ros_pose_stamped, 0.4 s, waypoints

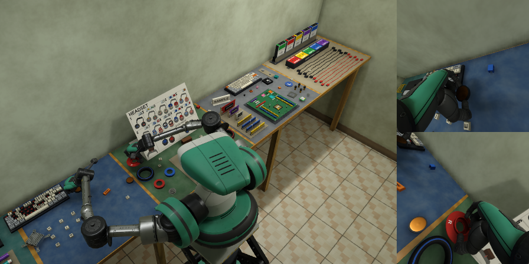R 612 45 62, 1 0 -100, 96 29 1, 26, tips 16 19 107, 16 75 108, 7 45 64, -10 42 58, -22 42 52. L 646 370 51, 1 0 -100, -87 -49 -1, 21, tips 17 -22 107, 17 -71 108, 6 -45 63, -10 -42 57, -22 -41 52. Base. Camera -499 591 1426, 53 -49 -70, -68 -73 0
right_pose: {position: {x: 0.6116, y: 0.0449, z: 0.0622}, orientation: {x: 0.598, y: 0.802, z: 0.004, w: 0.006}}
right_gripper: {position: 0.0261}
right_thumb: {thumb_x: 0.0165, thumb_y: 0.0189, thumb_z: 0.1067}
right_index: {index_x: 0.0162, index_y: 0.0754, index_z: 0.1079}
right_middle: {middle_x: 0.0065, middle_y: 0.0445, middle_z: 0.0645}
right_ring: {ring_x: -0.0097, ring_y: 0.0420, ring_z: 0.0575}
right_little: {little_x: -0.0218, little_y: 0.0416, little_z: 0.0525}
left_pose: {position: {x: 0.6458, y: 0.3702, z: 0.0513}, orientation: {x: -0.864, y: 0.504, z: -0.004, w: 0.000}}
left_gripper: {position: 0.0213}
left_thumb: {thumb_x: 0.0165, thumb_y: -0.0216, thumb_z: 0.1067}
left_index: {index_x: 0.0169, index_y: -0.0711, index_z: 0.1075}
left_middle: {middle_x: 0.0062, middle_y: -0.0448, middle_z: 0.0631}
left_ring: {ring_x: -0.0103, ring_y: -0.0418, ring_z: 0.0569}
left_little: {little_x: -0.0216, little_y: -0.0408, little_z: 0.0518}
base: {forward: 0.0000, left: 0.0000, turn_left: 0.000}

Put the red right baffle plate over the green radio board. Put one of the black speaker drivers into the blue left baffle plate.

right_pose: {position: {x: 0.5366, y: -0.0200, z: 0.0616}, orientation: {x: 0.560, y: 0.828, z: 0.001, w: 0.001}}
right_gripper: {position: 0.0108}
right_thumb: {thumb_x: 0.0168, thumb_y: 0.0253, thumb_z: 0.1053}
right_index: {index_x: 0.0172, index_y: 0.0674, index_z: 0.1050}
right_middle: {middle_x: 0.0065, middle_y: 0.0445, middle_z: 0.0634}
right_ring: {ring_x: -0.0098, ring_y: 0.0430, ring_z: 0.0557}
right_little: {little_x: -0.0218, little_y: 0.0415, little_z: 0.0506}
left_pose: {position: {x: 0.6467, y: 0.3704, z: 0.0532}, orientation: {x: -0.864, y: 0.503, z: 0.000, w: 0.002}}
left_gripper: {position: 0.0071}
left_thumb: {thumb_x: 0.0173, thumb_y: -0.0293, thumb_z: 0.1050}
left_index: {index_x: 0.0178, index_y: -0.0645, index_z: 0.1059}
left_middle: {middle_x: 0.0062, middle_y: -0.0448, middle_z: 0.0628}
left_ring: {ring_x: -0.0106, ring_y: -0.0421, ring_z: 0.0566}
left_little: {little_x: -0.0214, little_y: -0.0413, little_z: 0.0512}
base: {forward: 0.0001, left: 0.0004, turn_left: 0.000}
